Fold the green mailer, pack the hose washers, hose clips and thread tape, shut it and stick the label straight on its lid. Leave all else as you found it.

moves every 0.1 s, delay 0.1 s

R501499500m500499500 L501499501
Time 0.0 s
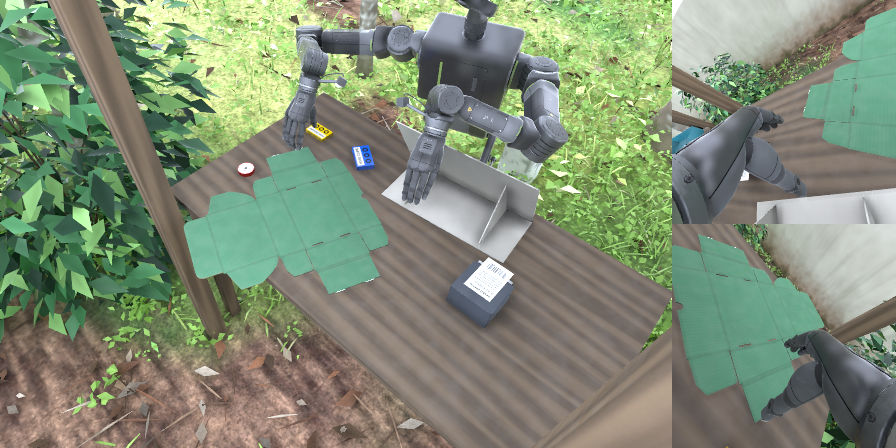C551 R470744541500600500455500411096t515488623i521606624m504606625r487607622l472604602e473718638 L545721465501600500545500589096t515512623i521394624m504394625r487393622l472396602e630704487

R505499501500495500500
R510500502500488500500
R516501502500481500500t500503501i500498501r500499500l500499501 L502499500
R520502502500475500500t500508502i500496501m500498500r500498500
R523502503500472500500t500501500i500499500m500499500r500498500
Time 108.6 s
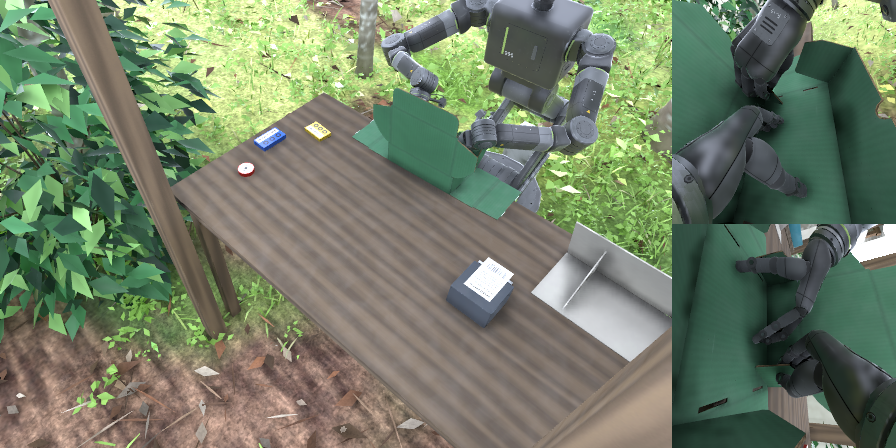C551 R551762547446578469527481405000t513540623i521551624m504554625r488557621l472551609e552741659 L578771536501599517595505469096t515513622i521395624m504393625r488393622l472397603e676736526

R499504501500501498500
Lt496494501
hold
Lt497494501
L499500499500500499500m496503502
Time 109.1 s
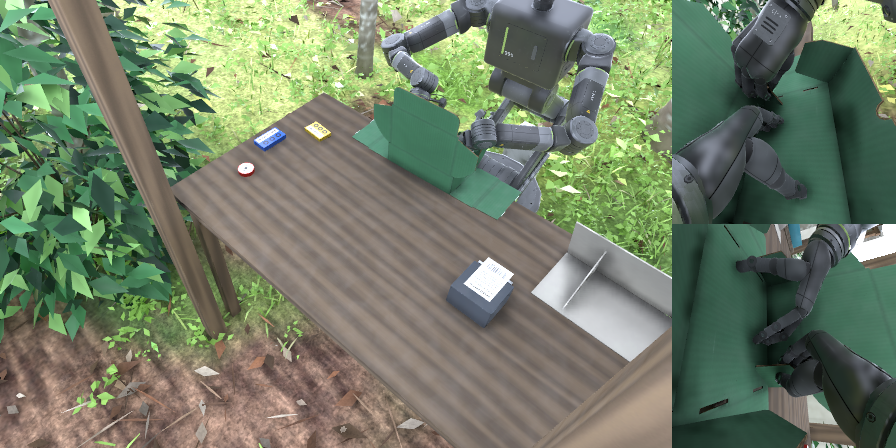C551 R551762548446578469526481405000t514540623i521552624m504554625r487557621l472552609e552741659 L578771536501599517595504469096t515514622i521395624m504393625r488393622l472397603e676736526

L500494499500499498500
L501487498501498498500t499497501m497504501
Rt514525487 L506470498501496500500t502502501m500501500
L510453496500494503500t503501502i500502501m502502499r500502499l500501500
Rt512523488i499486493r501495498 L514447493500491504500t502503500i500499500m502498499r500500499l500499499
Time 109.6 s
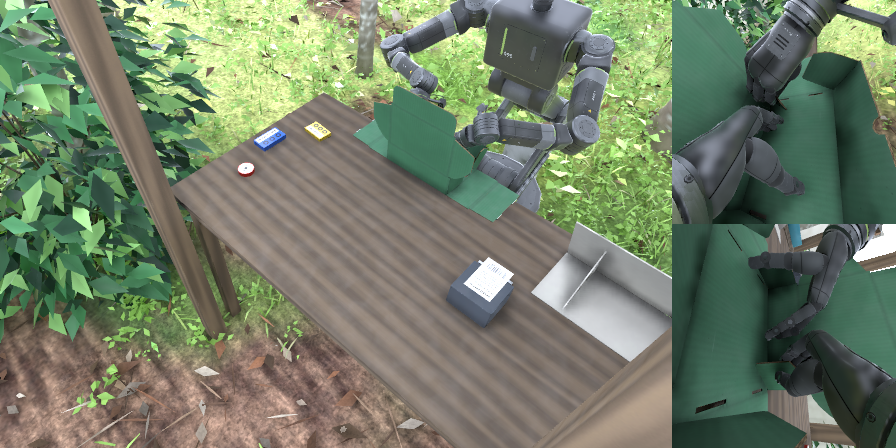C551 R551762547446578469526481405000t517541623i521554625m504554625r487556620l472551609e552741659 L579762535501598518596504473096t513510623i521395624m501396627r487394622l472397603e676733525

L518450491501488505500t501500500i500501500m503500499r500501500l500499500e525482488
Rt507521490i498484493 L526461492501484506500
L533475496501481507500t500496501i500502501r500503500l500501501
Rt505521490i496483492m501493496 L539489500501478508500t500496501i500498499r500504500
L544498503501475508500t500491502i500499500m500501500r500505500l500504502
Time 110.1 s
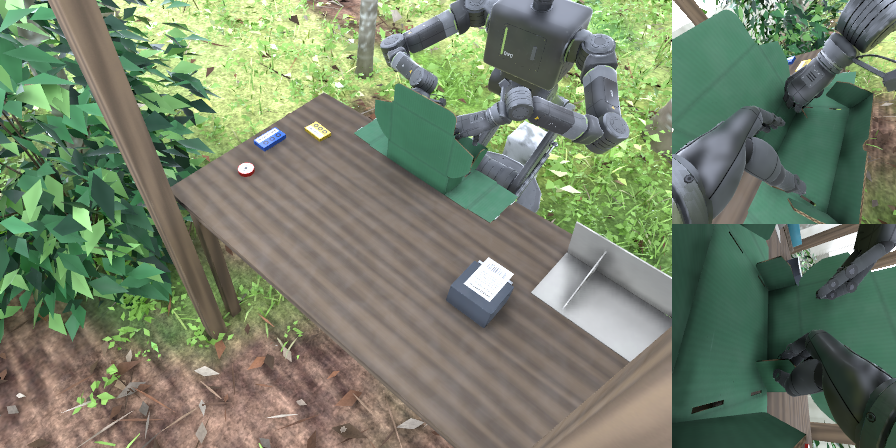C551 R551762547446579469526481405000t520542623i524554625m504554625r488554620l472551609e552741660 L591742532485597517599515500096t515509624i521399626m504396625r487397622l472398604e692726519

L547503505501474508500t500495500i500501500m500504500l500501501
L547504507501474508500t500496500i500505500m500507500r500505500l500503501
L547504507501474508500t500498499m500505500r500505500l500503502
Rt504521490i496483492 L544506506501475508500t500497500i500505500m500506500r500505500
L536508495500475508500t500496500i500504500m500505500r500505500l500501501
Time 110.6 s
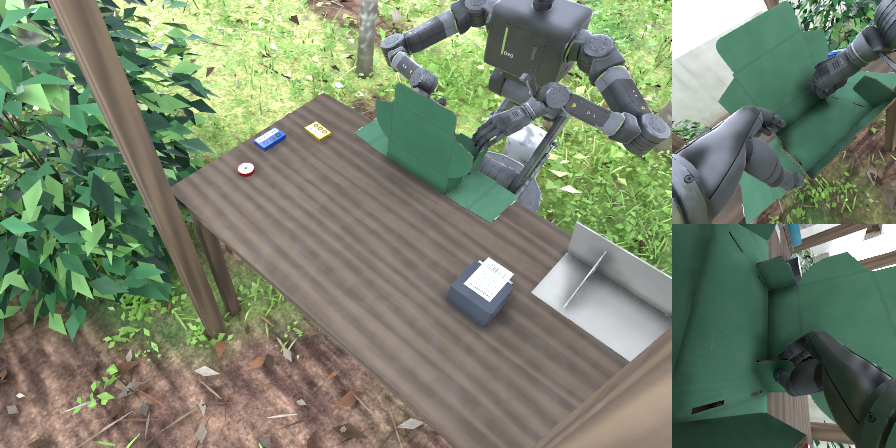C551 R551762547446579469526481405000t520542623i524554625m504554625r488554620l472551609e552741660 L614744533465593506585529544083t515501624i521403626m504403625r487405622l473404607e723729520

L526512482500475509500t500495500i500504500m500505500r500505500l500504502
Rt502522490i494482491 L520526473498476511500i500504500m500505500r500504500
L519541472495478513500i500504500r500502500l500502501e527516517
L523547483493482514500t500495500i500502500m500502500
Rt503521490i502485493m500492496l501500500 L528547495491484514500t499500500
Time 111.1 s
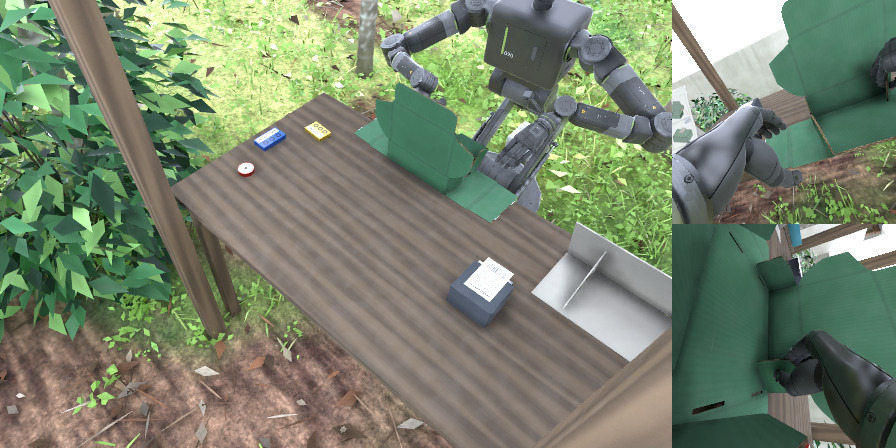C551 R551762547446579470526481405000t518542623i517554625m504554624r488554620l472551609e552741659 L627757522448584484552546572070t515495624i521410626m504410625r488410622l473410609e740733527

L533543506490485514500t500502500r500499500
L536535513490485515500
Rt502520491i501484493 L534529513490485514500m500499500l500499500
L525529506491487512500e505525518
R499502501 L512532496492491509500t500501500i500499500r500499500
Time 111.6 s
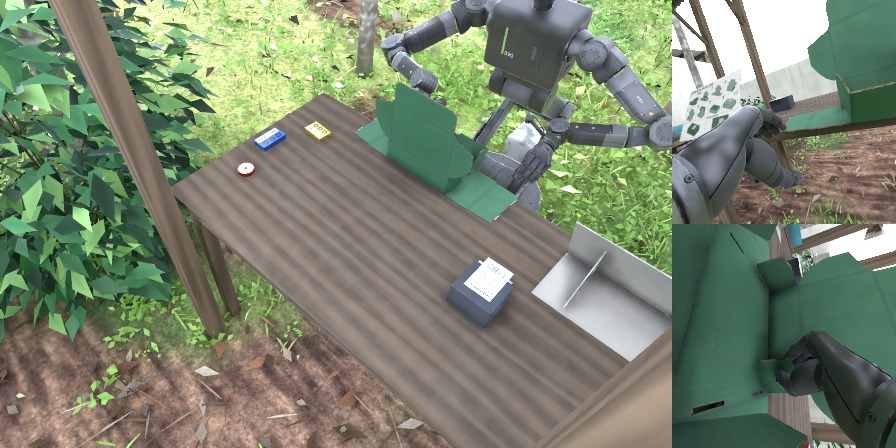C551 R551762547446579470526481405000t519542623i519554625m503554624r488554620l472552609e552741660 L643775524437565457519567572071t515496624i521410626m504410625r488410622l473409608e752744539

Rt501520491r501498499l502500500 L500532487493494506500
L492526482496496503500
Rt500520491i500483492 L486515480498497502500
L484504481
L486500483
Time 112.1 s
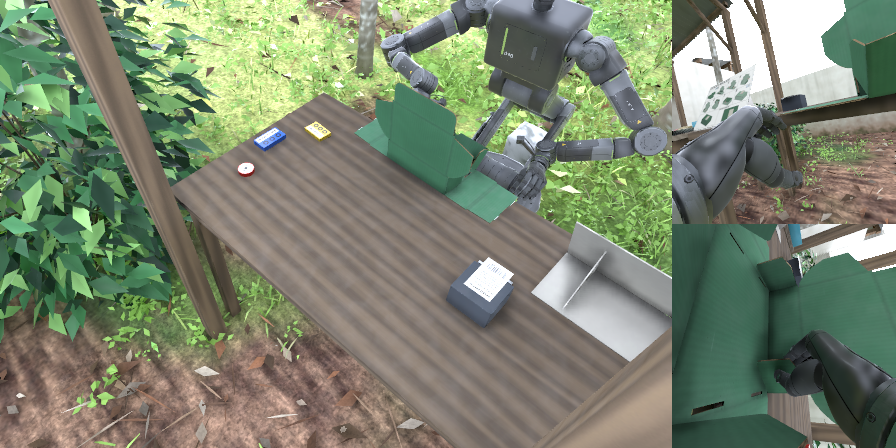C551 R551762547446579470526481405000t518542623i516554625m503554624r488554620l472552609e552742659 L641788516436555447507573568072t515497624i521410626m504410625r487409622l473409609e748756544

Rt500519491i503484493r500499500l502499500 L490499489
L495498495
hold
Rt499519492i503483493r500498499
L500499501
L497497498500502500500t500501500i500499500m500499500l500498499
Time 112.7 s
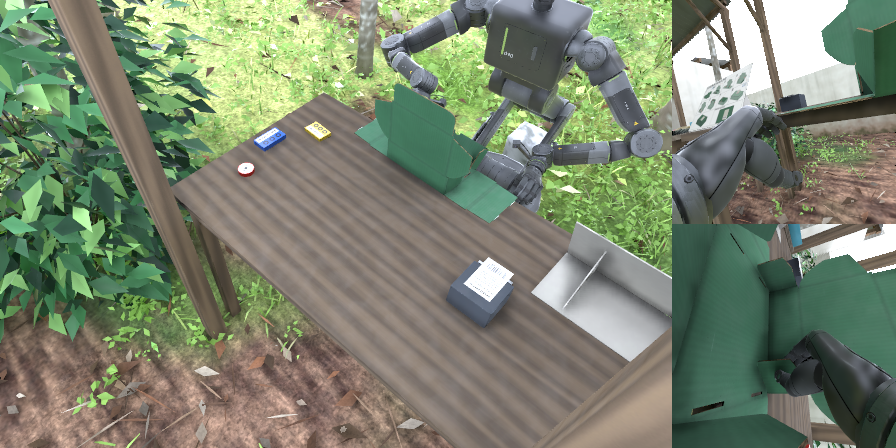C551 R551762547446579470526481405000t517542622i516554625m503554625r488554620l472551609e552742659 L637788512436555447507573568072t515497624i521410626m504410625r487409622l473409609e745758543

L492493492501506501500
Rt498519491i503482492r500498500 L489485488502508502500t500503500i500497500m500497500r500497500l499496498e501483488
L491474490503509501500l499495498
L492464497503509501500t500504500i500495500m500495500r500495500l499494498
Rt497520491i495485493r500498499 L491457503503508501500t500503500i502489499m500495500l499494498
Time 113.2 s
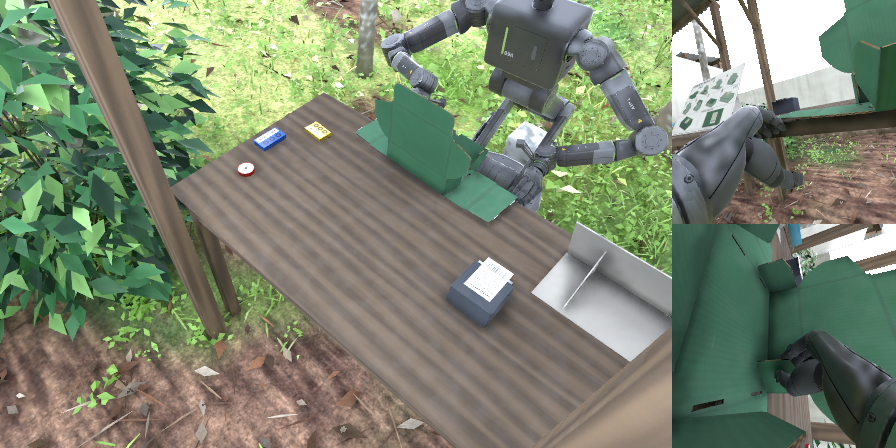C551 R551762547446579470526481405000t517541623i525554625m503553624r488554621l472551609e552741659 L634782509430556455512572569074t515499625i520413626m504408625r487407622l473409608e746752540

L489456510503507501500t500504500i501491499m500492500r500497500l499494498
L487458517503506501500t500504500i501493499m500496500r500497500l500496498
L482462522503505502500t500505500i501492499m500496500r500495500l500495498e491495491
L478467526504505502500m500496500
L474474528504506503500t500504499i501495498m500495500r500495500l500497498
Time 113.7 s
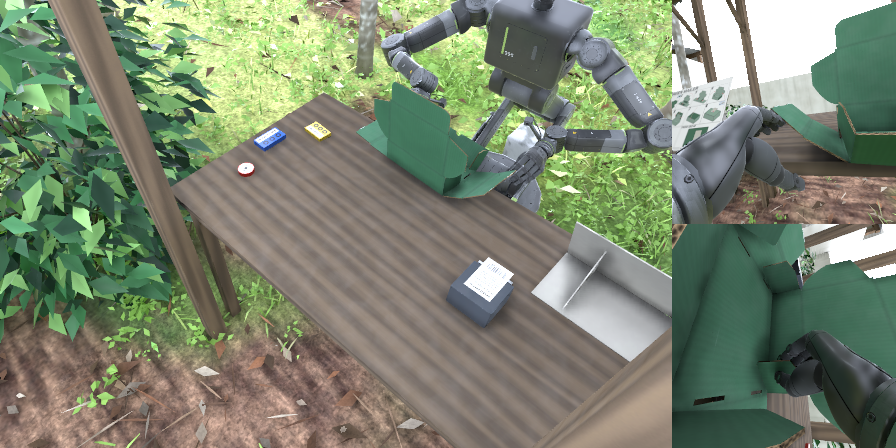C551 R551762547446579470525481405000t516541623i524554625m503553624r488553620l472551609e552741660 L628762514424556466519568571092t515506624i521398625m504401625r487400622l472401605e746744535

L472481529504508503500i501496498r500496500l500497498
Ri496484492r500499500l502499499 L471487528503510502500t501504499i501495498m500496500r500496500l500495497
L474493523502511501500r500497500e482507495
L480497517501510501500i501499500l499496498e487503495
L490499509i501502500
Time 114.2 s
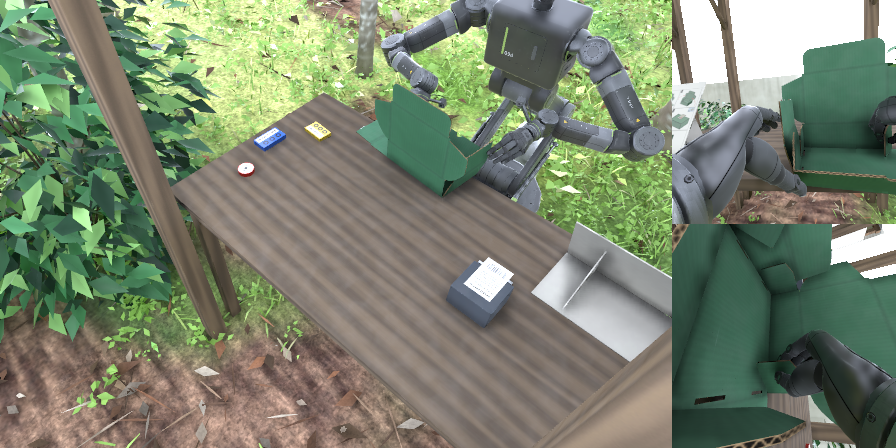C551 R551762547446579470526481405000t516541623i523553625m503553624r488554621l472551609e552741659 L614753529419555481527564572096t515512623i521390622m504394626r487394622l473398604e735750532

Rt498520491r500497499 Li501504501
Li501505502
Li500509504
R499503502 Li500510504
R500506502 Li500508502
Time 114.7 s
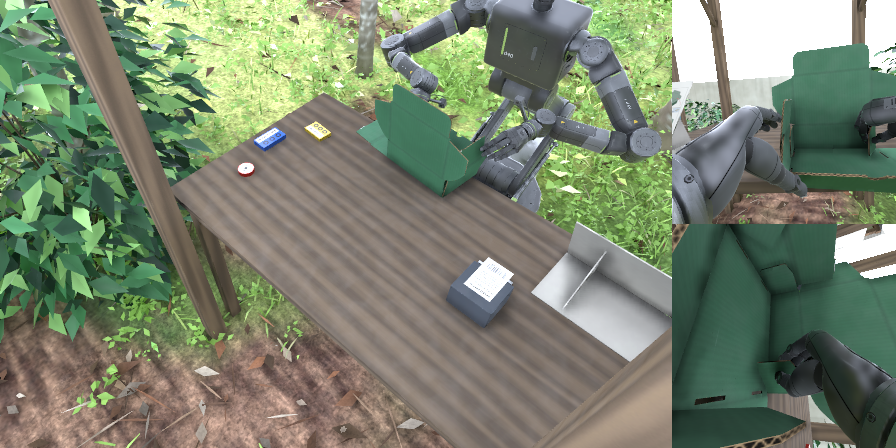C551 R551762547446579470526481405000t516541623i523553625m503553624r487554621l472551609e552742659 L611753531417554485530564571096t515512623i522393624m504394625r487393622l472396602e733750532

R500509502 Li500505501
R500510503
R499511503 Li500497499
R499511502i497483492m501494497l504498499 Li500494498
R498511502 Li500492497
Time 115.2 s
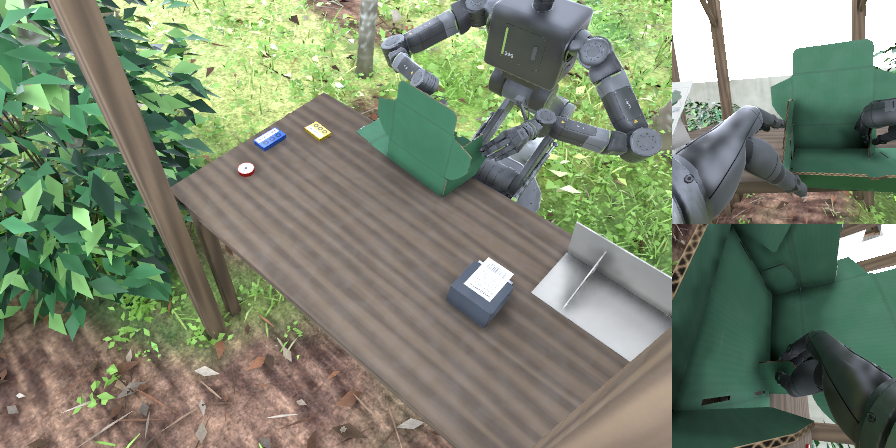C551 R552763548446578469526480405000t515541623i523554625m503553624r487553621l471552609e552743660 L612753531417554485529564571096t515512623i521404627m504394625r487393622l472396602e733750532

Li501492497
Li501491497
Li501491497
Rt500519492r501498500l505497498
R498512501 Li500499500r500502500l500501500
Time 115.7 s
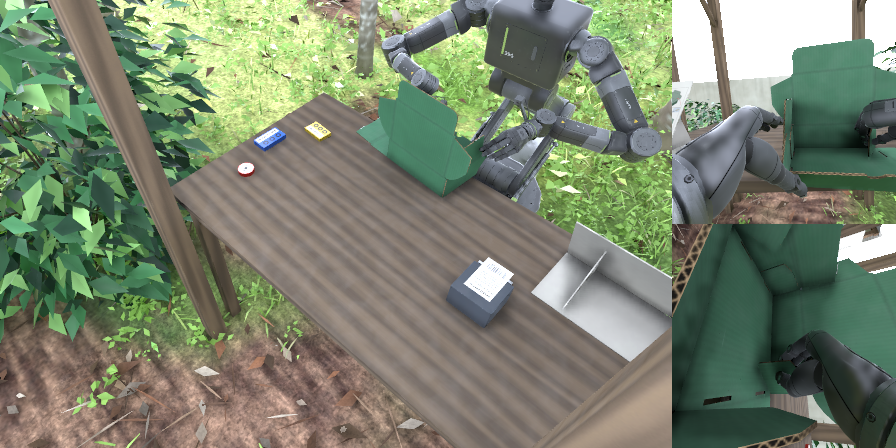C551 R552763548446578469526480406000t515541623i522554625m504553624r487553621l471552609e552743660 L612753531417554485530564571096t515512623i521396625m504394625r487393622l472396602e733750532

R498513501 L496498497500501499500t500495501i500504501m500501500
Rt504524488i498486493m501495497r500497499l501502501 L493496493500501498500t500498501i500503501m500502500r500502500l500501500
R497514502 L489495489500501497500t499495501i500504501m500504500r500502500l500501501
L487495488500502496500i500504501m500502500l500503502
L487495488499502496500i500502501m500499500r500505500
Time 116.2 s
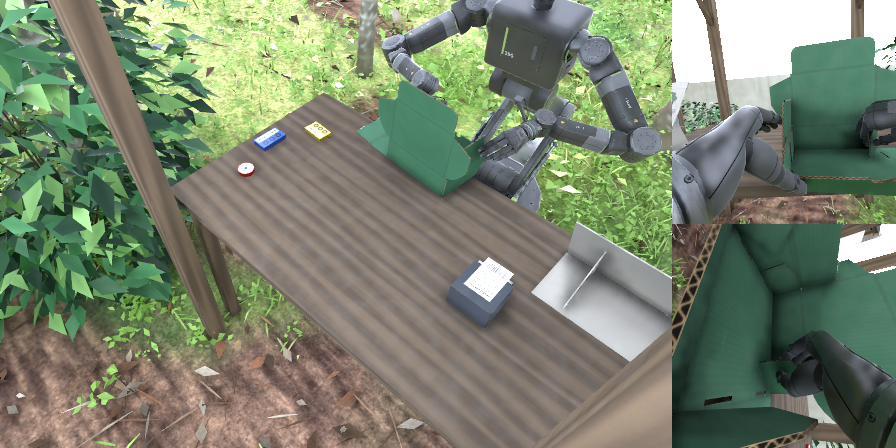C551 R552764548446578468526480406000t515543622i522555625m504554624r488553621l471554609e552743660 L609752529419556486532563570096t515509624i521397625m504396625r487396622l472397603e732749530

R498514501 L487495490497502495500t500492502i500504501m500501500r500506500l500504502
L487496493495503495500t500484503i500508502m500503501
R498514502 L488496496493504495500t500490502i500504501m500502500
R498515502 L489497497493503496500t500496501
L491497498494503496500
